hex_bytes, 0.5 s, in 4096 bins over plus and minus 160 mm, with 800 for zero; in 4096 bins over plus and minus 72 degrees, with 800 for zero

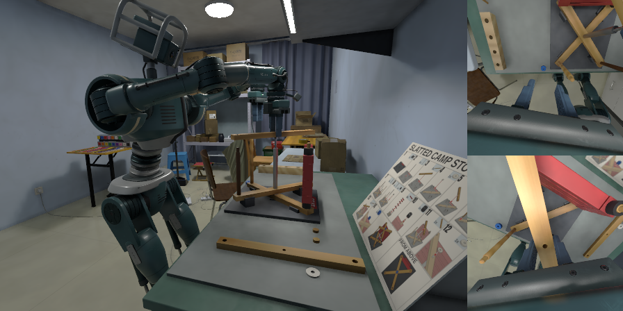R 158 88 859, -1 100 -1, 38 -1 -92, 32. L 112 38 1062, 0 100 0, -53 0 -85, 41. Base. Camera 375, -1 19 98, 100 3 0

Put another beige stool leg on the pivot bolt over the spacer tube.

8047FE986800800800FFF800800800800800800A14800800800
